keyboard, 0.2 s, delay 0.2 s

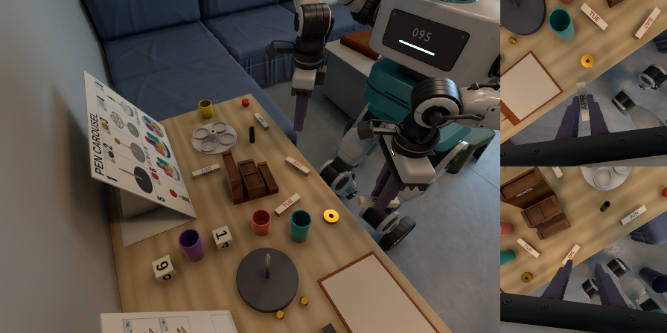R 119 489 593, 0 100 0, 27 0 96, 48. L 271 521 347, -1 100 -1, 3 1 100, 17. Base. Camera 1404, -3 75 66, 100 4 0

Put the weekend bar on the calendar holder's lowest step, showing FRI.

R> d1 f37 s15 e10 x6 L> r1 x8
